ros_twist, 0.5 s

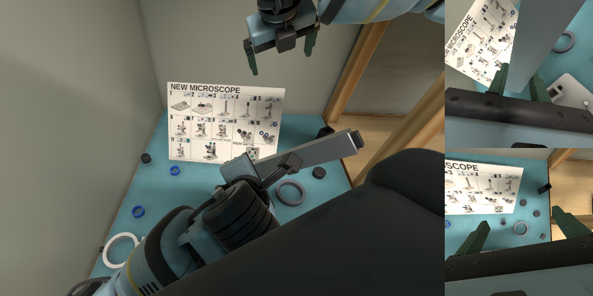R 487 -356 442, 28 -44 -85, -35 -87 34, 110. L 338 -208 285, 61 -52 -60, -75 -15 -64, 36. Base. Head -26 47. Camera 128 -35 646, 61 -30 -73, -44 -90 0

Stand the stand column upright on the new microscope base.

right_twist: {linear: {x: 0.000, y: 0.000, z: 0.000}, angular: {x: 0.00, y: 0.00, z: 0.00}}
right_gripper: {position: 0.110}
left_twist: {linear: {x: -0.031, y: 0.005, z: -0.021}, angular: {x: -0.39, y: 0.39, z: 0.44}}
left_gripper: {position: 0.026}
cmd_vel: {linear: {x: 0.000, y: 0.000}, angular: {z: 0.000}}
head: {pan: 0.00, tilt: 0.00}
